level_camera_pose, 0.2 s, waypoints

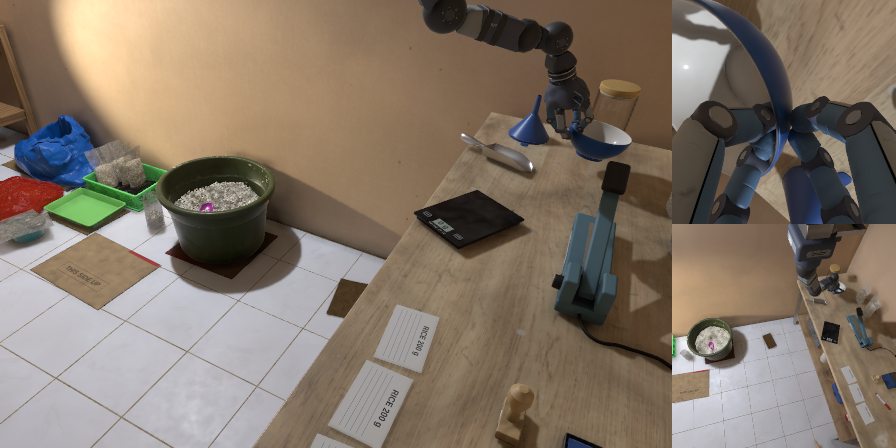R 614 503 1158, 45 89 4, -69 32 65, 8, tips 0 -11 147, 12 4 145, 2 13 145, -11 -2 146. Base. Camera 1410, 2 57 82, 100 -4 0
R653626539545589504431532565008t500500500i500500500m500500500r500500500 B500500500

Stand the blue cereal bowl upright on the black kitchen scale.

R653621539545589504432532565000t500514492i487487493m493487493r515509491
